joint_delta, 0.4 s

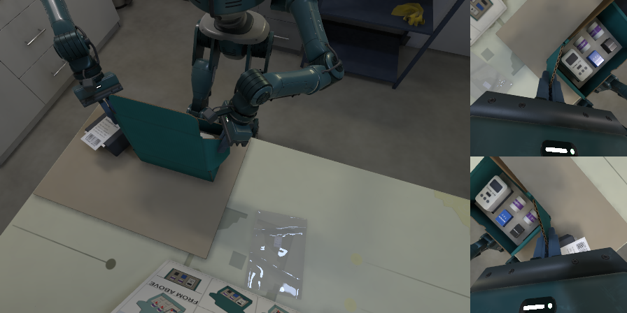R joints 106 43 -111 90 -77 54 -13, 572 -167 200, 31 32 -90, 82 -56 8, 3. L joints 64 33 -46 86 -112 91 -20, 582 159 204, 28 -32 -90, -85 -52 -8, 3. Torso joints 348. Base. Camera 904 296 810, -44 -14 -89, -28 96 -1

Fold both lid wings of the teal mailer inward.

R549476446581377471902502 L468482510589387523811502 B500500500
